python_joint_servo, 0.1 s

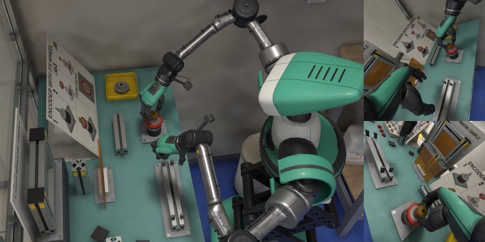R joints 139 58 -137 111 107 -37 -1, 511 -183 117, 0 0 -100, 73 69 0, 24, tips 13 26 124, 24 66 126, 6 65 125, -10 43 56, -22 42 51. L joints 99 51 -74 125 75 -78 46, 441 64 203, -1 0 -100, -87 50 0, 68, tips 15 -5 125, 24 -88 126, 6 -88 126, -10 -40 66, -21 -39 60. Torso joints 240. Base. Camera 437 942 1502, -2 -62 -78, -100 -2 4
right.servo_j([2.419, 1.009, -2.385, 1.943, 1.862, -0.640, -0.022])
right.gripper.move(0.024)
right.move_thumb(0.013, 0.026, 0.124)
right.move_index(0.024, 0.066, 0.126)
right.move_middle(0.006, 0.065, 0.125)
right.move_ring(-0.010, 0.043, 0.056)
right.move_little(-0.022, 0.042, 0.051)
left.servo_j([1.734, 0.888, -1.283, 2.185, 1.317, -1.358, 0.801])
left.gripper.move(0.068)
left.move_thumb(0.015, -0.005, 0.125)
left.move_index(0.024, -0.088, 0.126)
left.move_middle(0.006, -0.088, 0.126)
left.move_ring(-0.010, -0.040, 0.066)
left.move_little(-0.021, -0.039, 0.060)
torso.move(0.240)
base.move(0.000, 0.000, 0.000)

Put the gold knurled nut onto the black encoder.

right.servo_j([2.460, 0.998, -2.404, 2.055, 1.469, -0.692, 0.622])
right.gripper.move(0.011)
right.move_thumb(0.017, 0.030, 0.123)
right.move_index(0.023, 0.063, 0.125)
right.move_middle(0.006, 0.062, 0.124)
right.move_ring(-0.010, 0.042, 0.059)
right.move_little(-0.021, 0.041, 0.054)
left.servo_j([1.735, 0.889, -1.283, 2.187, 1.317, -1.359, 0.803])
